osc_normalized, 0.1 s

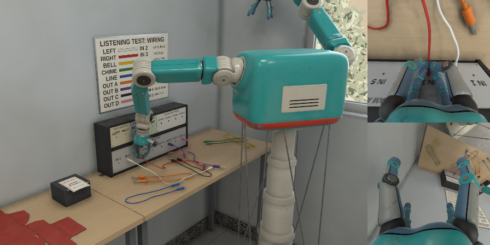R 478 -92 1488, 15 10 -98, -17 98 7, 126, tips 0 -73 123, 72 0 123, 0 72 123, -72 0 123. L 299 591 829, 15 9 -98, -98 18 -13, 5, tips 0 6 121, 7 0 121, 0 -12 124, -11 0 124. Base. Camera -1316 776 1485, 93 -23 -29, -24 -97 -1

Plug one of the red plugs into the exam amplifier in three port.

[0.000, 0.000, 0.000, 0.000, 0.000, 0.000, -1.00, 0.000, 0.000, 0.000, 0.000, 0.000, 0.000, 0.000, 0.000, 0.000, 0.000, 0.000, 0.000, 0.006, 0.005, 0.001, 0.005, 0.002, -0.002, 1.00, 0.000, 0.000, 0.000, 0.000, 0.000, 0.000, 0.000, 0.000, 0.000, 0.000, 0.000, 0.000, 0.000, 0.000, 0.000]
